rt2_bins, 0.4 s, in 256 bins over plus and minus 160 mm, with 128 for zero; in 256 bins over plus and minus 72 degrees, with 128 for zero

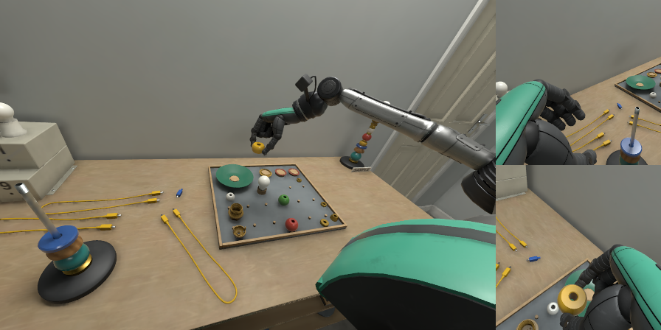R 475 -405 243, -2 41 -91, 100 5 0, 20, tips 16 22 124, 15 69 125, 6 45 63, -10 43 56, -22 42 51. L 563 209 326, -22 -57 -79, -73 63 -26, 39, tips 15 -20 124, 21 -74 125, 4 -74 125, -12 -75 122, -27 -77 109. Base. Head -41 24. Camera 172 -60 476, 58 -60 -55, -64 -76 15

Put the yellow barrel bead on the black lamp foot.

0 136 201 135 128 128 127 242 128 128 128 128 128 128 128 128 128 128 128 128 128 128 128 128 128 128 128 128 128 151 128 128 128 128 128 128 128 128 128 128 128 128 128 128 128 128 128 128 128 128
